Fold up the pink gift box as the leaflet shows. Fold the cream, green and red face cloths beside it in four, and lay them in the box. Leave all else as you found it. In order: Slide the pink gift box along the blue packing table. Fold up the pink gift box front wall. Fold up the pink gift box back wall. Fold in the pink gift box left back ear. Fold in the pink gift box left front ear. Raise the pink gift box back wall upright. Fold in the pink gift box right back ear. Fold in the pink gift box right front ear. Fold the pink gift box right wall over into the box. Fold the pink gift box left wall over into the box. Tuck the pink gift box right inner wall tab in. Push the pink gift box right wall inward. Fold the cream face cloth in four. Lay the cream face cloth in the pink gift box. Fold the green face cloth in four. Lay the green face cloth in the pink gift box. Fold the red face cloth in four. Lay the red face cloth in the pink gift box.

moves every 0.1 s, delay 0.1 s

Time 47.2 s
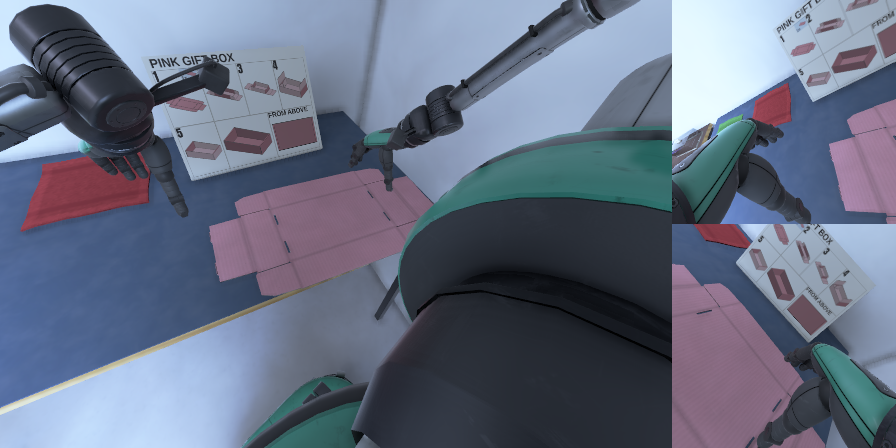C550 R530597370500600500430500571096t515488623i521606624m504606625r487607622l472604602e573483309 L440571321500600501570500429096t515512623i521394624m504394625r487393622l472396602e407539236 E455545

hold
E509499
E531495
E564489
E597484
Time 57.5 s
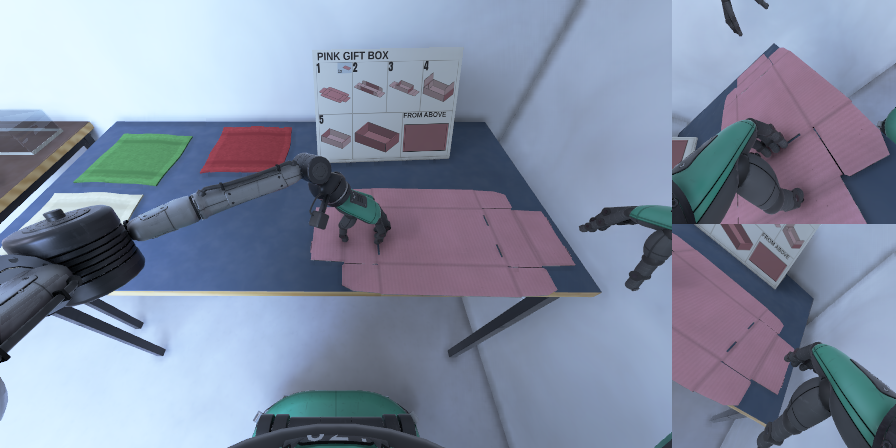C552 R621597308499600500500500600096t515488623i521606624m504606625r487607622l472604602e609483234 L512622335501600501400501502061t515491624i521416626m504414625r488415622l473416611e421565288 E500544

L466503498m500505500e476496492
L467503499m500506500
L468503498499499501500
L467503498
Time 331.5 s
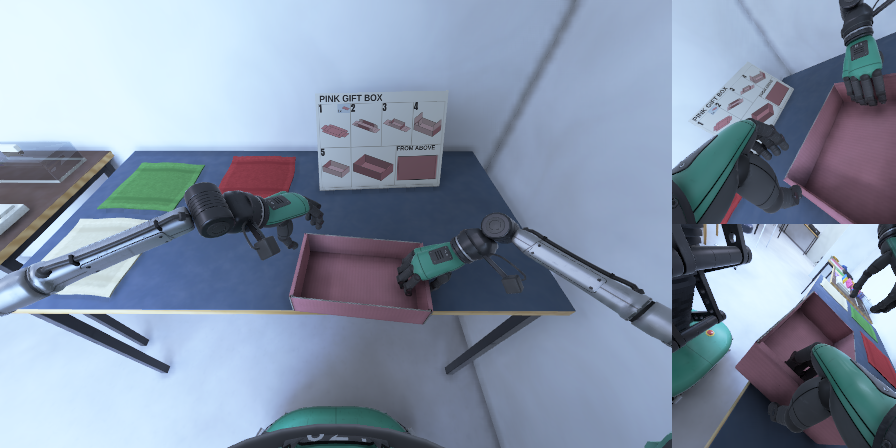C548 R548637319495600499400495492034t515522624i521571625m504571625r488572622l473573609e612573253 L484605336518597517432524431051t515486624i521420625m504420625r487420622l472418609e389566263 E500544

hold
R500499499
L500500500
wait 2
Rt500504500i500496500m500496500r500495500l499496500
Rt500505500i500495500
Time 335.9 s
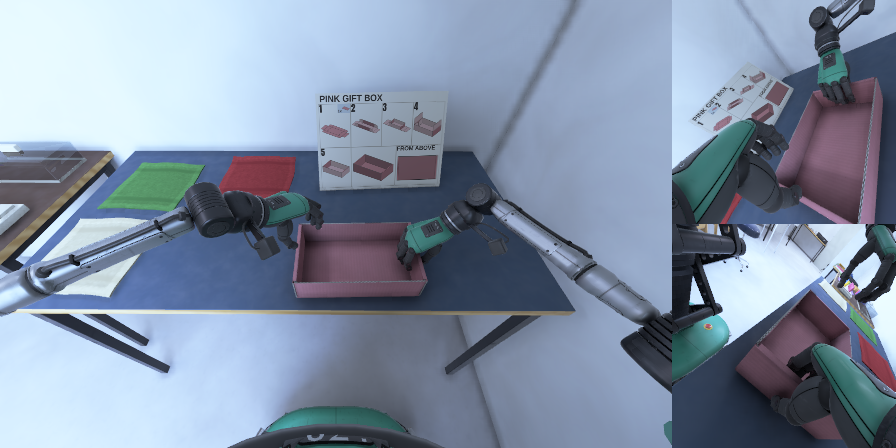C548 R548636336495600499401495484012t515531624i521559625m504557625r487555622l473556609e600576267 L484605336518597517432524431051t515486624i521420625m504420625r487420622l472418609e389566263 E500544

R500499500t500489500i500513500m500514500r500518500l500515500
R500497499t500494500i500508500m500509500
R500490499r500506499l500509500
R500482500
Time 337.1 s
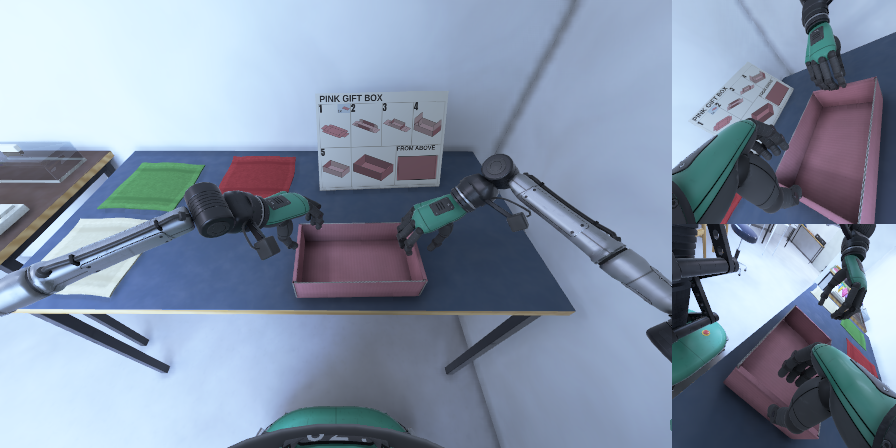C548 R548617336495600499401495485039t515519624i521574625m504574625r488574621l473577610e605571266 L484605336518597517432524431051t515486624i521420625m504420625r487420622l472418609e389566263 E500544

R492495496500514500500e510496489
R493495496500514500500
R493495496500514501500
R492495496500514501500
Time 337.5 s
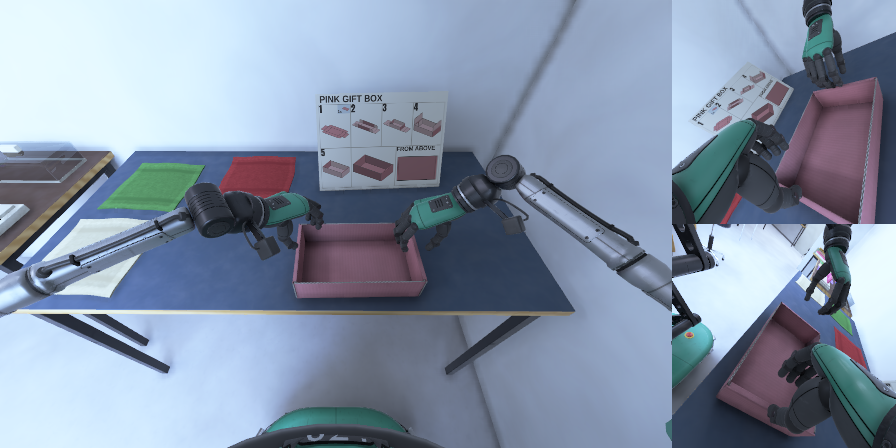C548 R545615335495600500400495503039t515519624i521574625m504574625r488574621l473577610e608570263 L483605336518597517432524431051t515486624i521420625m504420625r487420622l472418609e389566263 E500544

R492495497500514500500
R493495497500513500500
R496497498500508500500
hold
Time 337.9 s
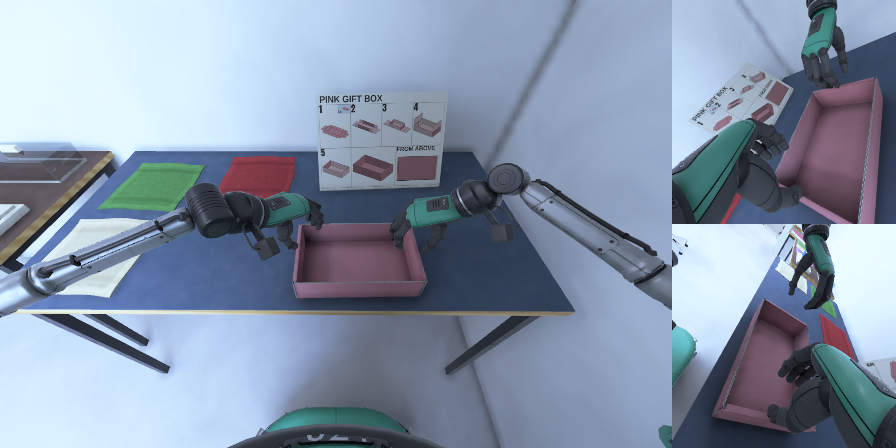C548 R542613333495600501403495525039t515519624i521574625m504574625r488574621l473577610e612569258 L484605336518597517432524431051t515486624i521420625m504420625r487420622l472418609e389566263 E500544

hold
hold
hold
E502500
E516503
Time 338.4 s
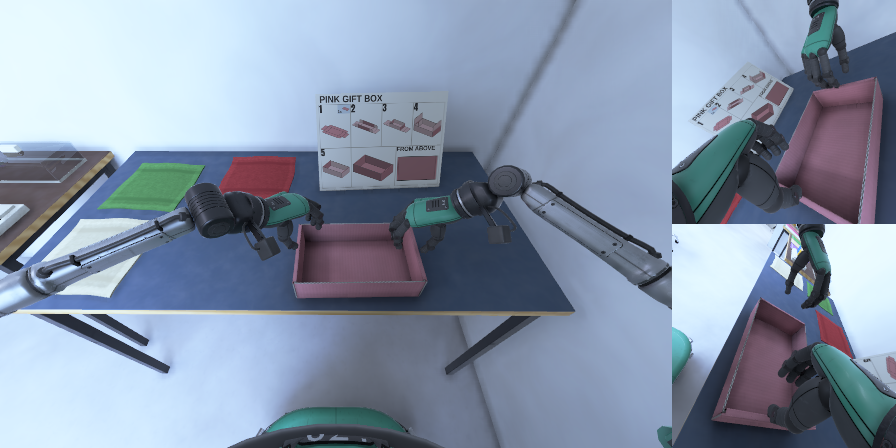C548 R542613333495600501403495525039t515519624i521574625m504574625r488574621l473577610e612569258 L484605336518597517432524431051t515486624i521420625m504420625r487420622l472418609e389566263 E500544

E542509
E576516
E608523
E632528
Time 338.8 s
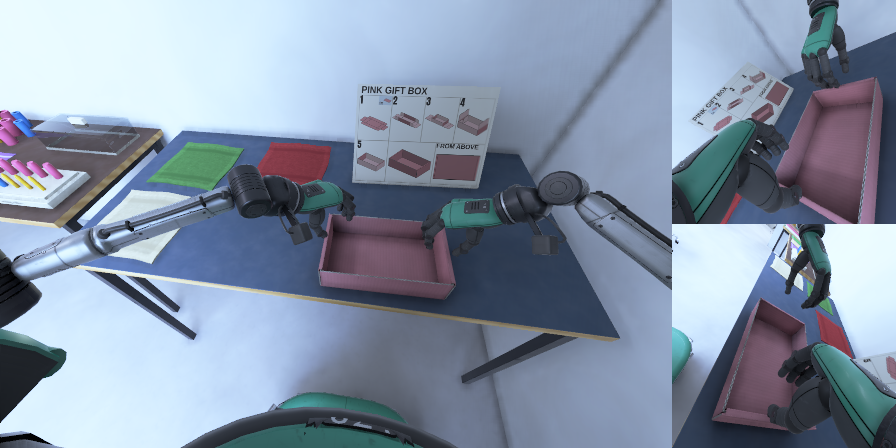C551 R561612323495600502410495544039t515519624i521574625m504574625r488574621l473577610e615568236 L505604338520597513420524446051t515486624i521420625m504420625r487420622l472418609e398565285 E511546

E644531
E645532
E633529
E609524
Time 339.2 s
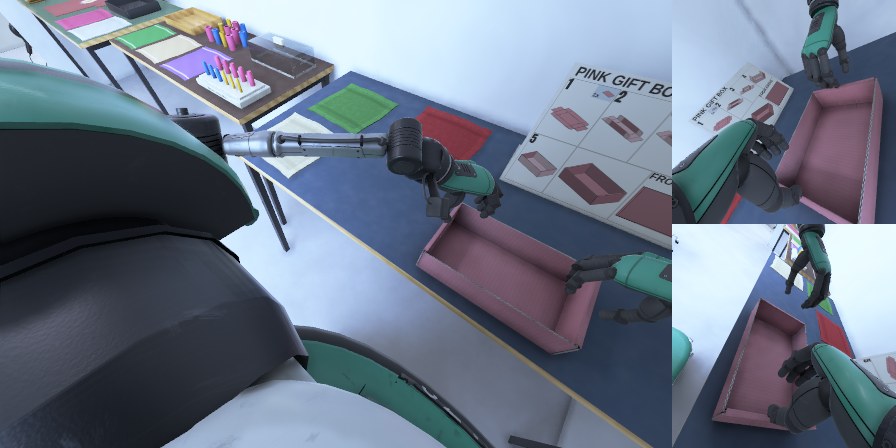C557 R608609266497600505457495590039t515519624i521574625m504574625r488574621l473577610e596566165 L572602313524597497403524507051t515486624i521420625m504420625r487420622l472418609e455562338 E550555

E576516
hold
hold
hold
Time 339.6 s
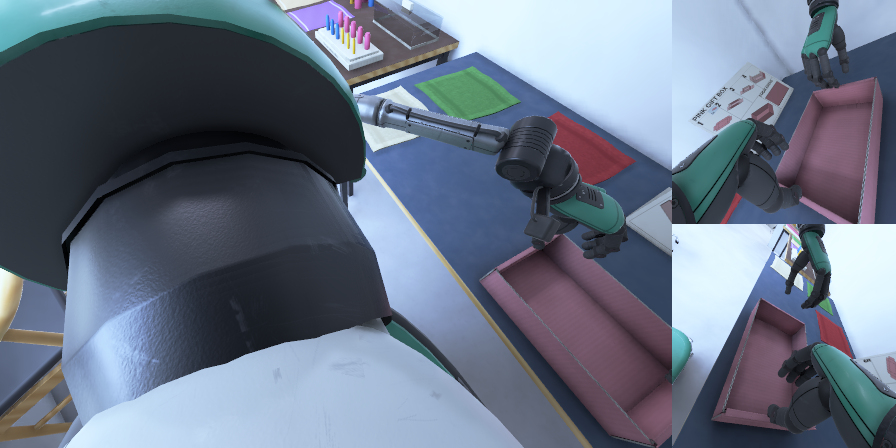C560 R613609238498600505481495598039t515519624i521574625m504574625r488574621l473577610e576565143 L591601292523597491408524532051t515486624i521420625m504420625r487420622l472418609e485562346 E565558

hold
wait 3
E494500
E475498
E445495
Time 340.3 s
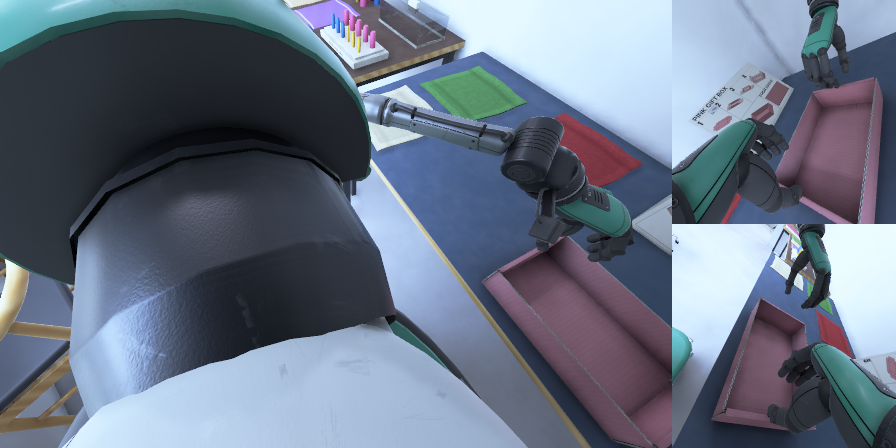C560 R613609241498600505479495598039t515519624i521574625m504574625r488574621l473577610e578565145 L590601294523597492408524530051t515486624i521420625m504420625r487420622l472418609e482562346 E563558

E411492
E382489
E362487
E354486
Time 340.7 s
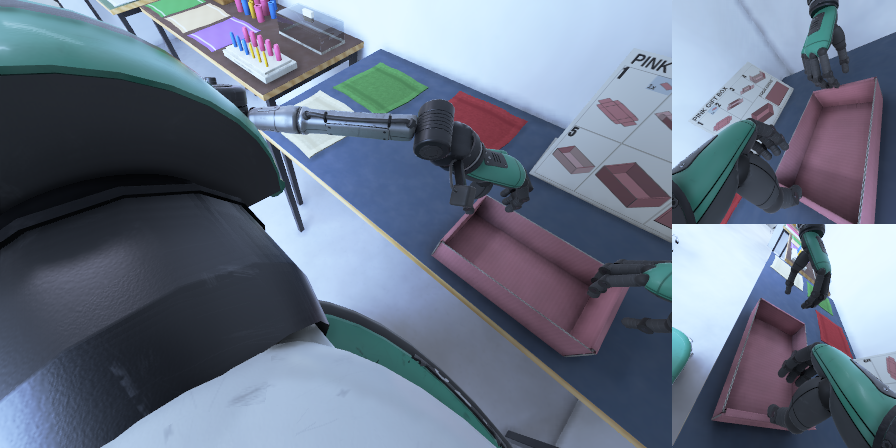C559 R602609280497600504446495584039t515519624i521574625m504574625r488574621l473577610e603565177 L562601321524597500403524495051t515486624i521420625m504420625r487420622l472418609e442562332 E543556

E358487
E375489
E403491
E438494
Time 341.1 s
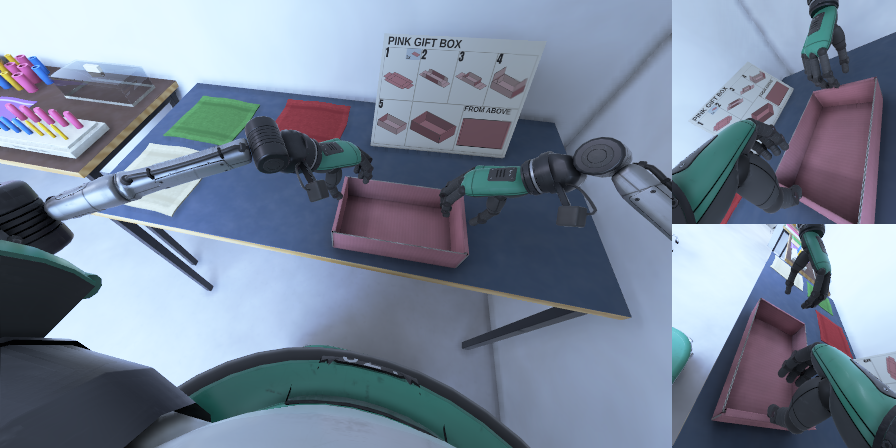C557 R553610330495600501407495535039t515519624i521574625m504574625r488574621l473577610e614566248 L496602340519597515425524439051t515486624i521420625m504420625r487420622l472418609e393563277 E506553

hold
hold
hold
hold
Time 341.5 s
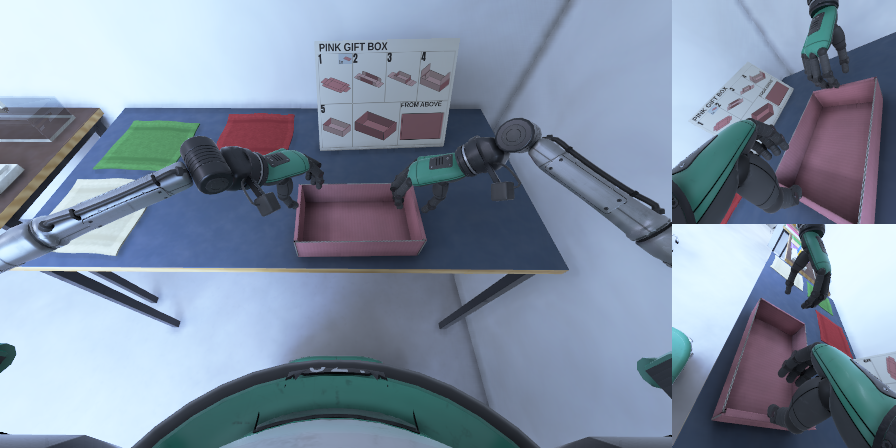C556 R542610335495600501403495525039t515519624i521574625m504574625r488574621l473577610e611566260 L483602338518597517432524431051t515486624i521420625m504420625r487420622l472418609e389563265 E500552

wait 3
B500502500
B500507500
B501514500
B501521500
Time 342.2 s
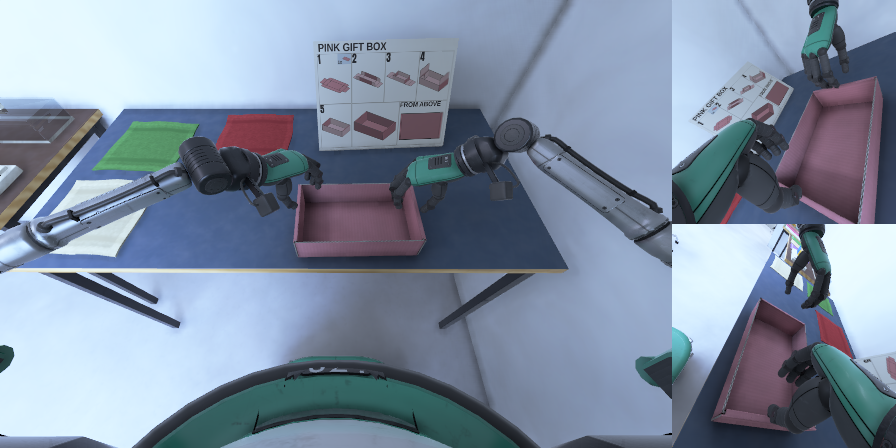C556 R541610335494600501403494525039t515519624i521574625m504574625r488574621l473577610e611566260 L483602338517597517432524431051t515486624i521420625m504420625r487420622l472418609e388563265 E500552

B502527501
B502532501
B502537501
B502542500
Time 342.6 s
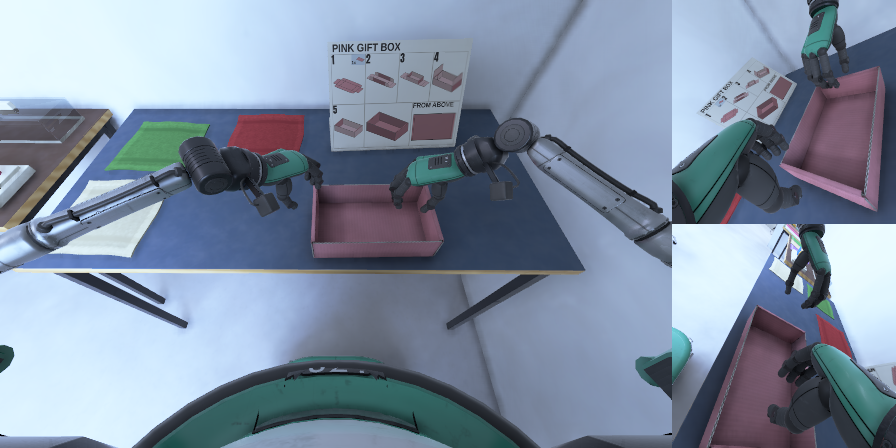C556 R541610335495600501403495525039t515519624i521574625m504574625r488574621l473577610e611566260 L483602338517597517432524431051t515486624i521420625m504420625r487420622l472418609e389563265 E500552

B503547501
B503551501
B503555501
B503559501
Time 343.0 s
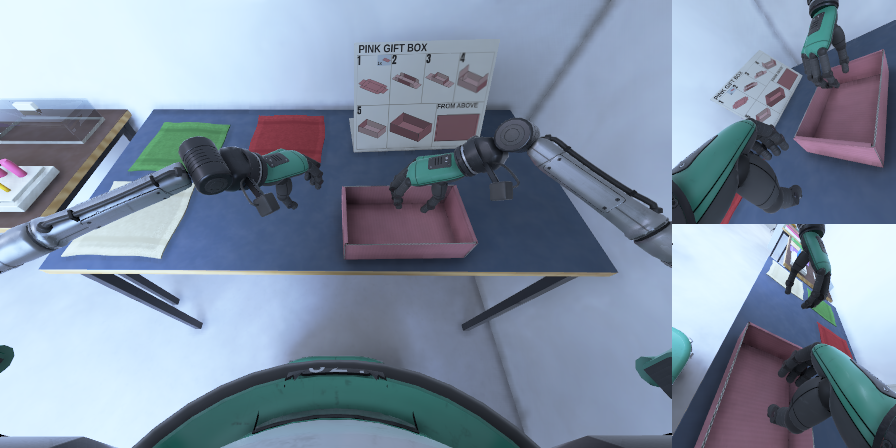C556 R541610335495600501403495525039t515519624i521574625m504574625r488574621l473577610e608566261 L483602338517597517432524431051t515486624i521420625m504420625r487420622l472418609e385563265 E500552

B504562501
B504564501
B504565501
B503566501
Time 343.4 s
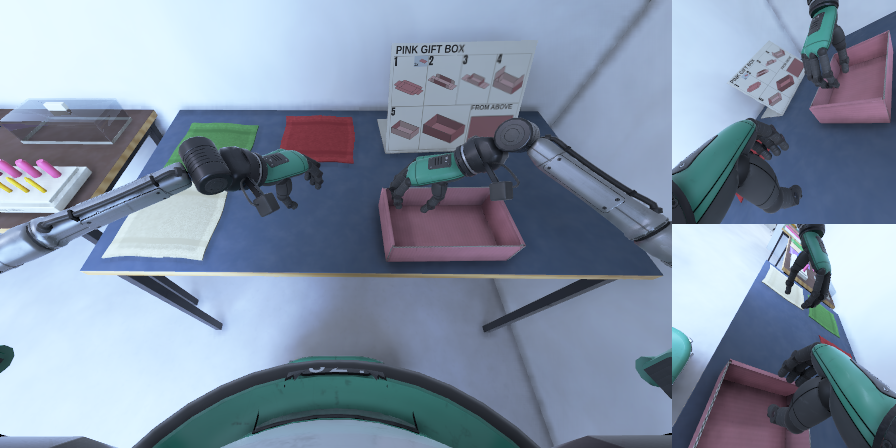C556 R541610335495600501403495525039t515519624i521574625m504574625r488574621l473577610e608566261 L483602338517597517432524431051t515486624i521420625m504420625r487420622l472418609e385563265 E500552

B504567501
B504567501
B504566501
B503564501
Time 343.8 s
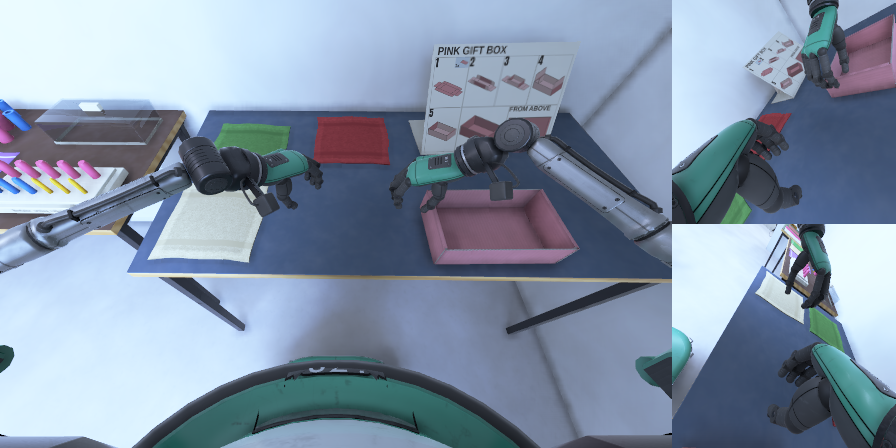C556 R542610335495600501403495525039t515519624i521574625m504574625r488574621l473577610e608566261 L483602338518597517432524431051t515486624i521420625m504420625r487420622l472418609e385563265 E500552

B503562501
B503560501
B504557501
B503554501
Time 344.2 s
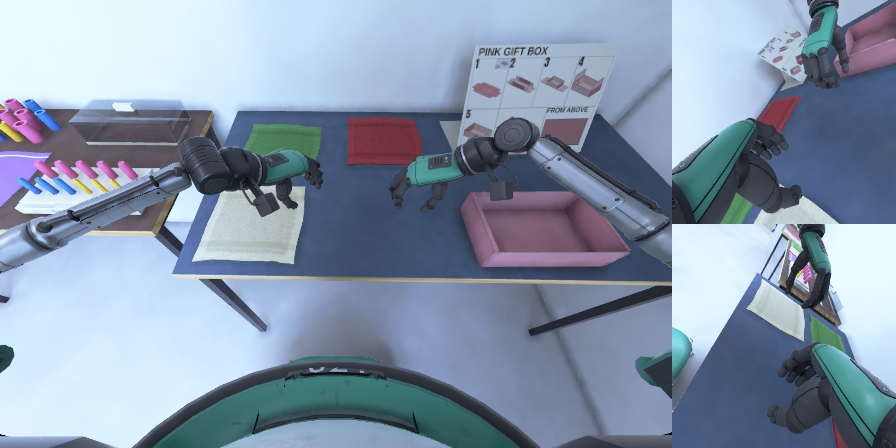C556 R542610335495600501403495525039t515519624i521574625m504574625r488574621l473577610e609566261 L483602338518597517432524431051t515486624i521420625m504420625r487420622l472418609e386563265 E500552

B503550501
B502545501
B502540501
B502535501
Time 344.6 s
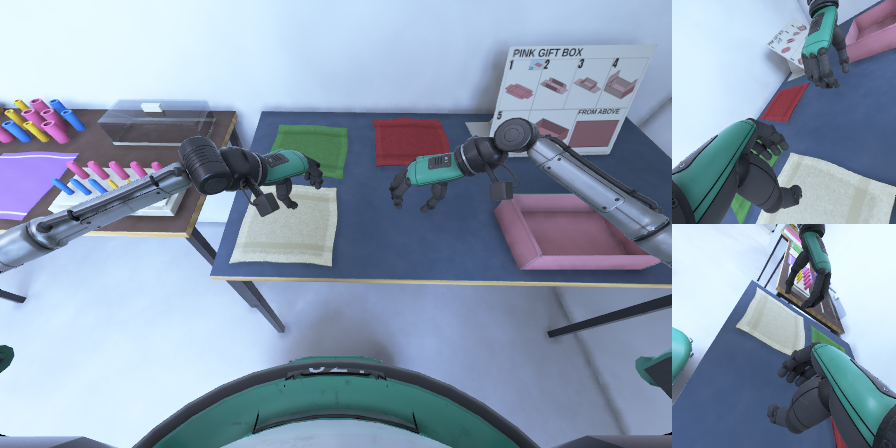C556 R542610335495600501403495525039t515519624i521574625m504574625r488574621l473577610e612566260 L484602338518597517432524431051t515486624i521420625m504420625r487420622l472418609e389563265 E500552

B502529500
B502523500
B501517500
B501511501
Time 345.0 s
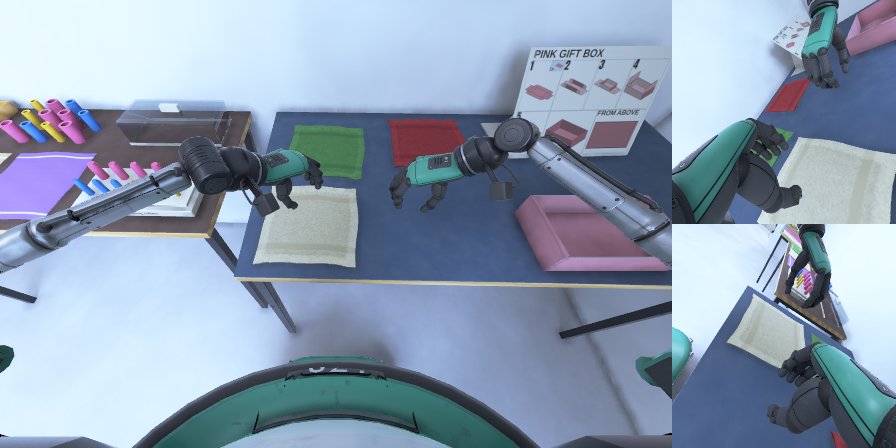C556 R542610335495600501403495525039t515519624i521574625m504574625r488574621l473577610e611566260 L484602338518597517432524431051t515486624i521420625m504420625r487420622l472418609e389563265 E500552

hold
hold
hold
hold
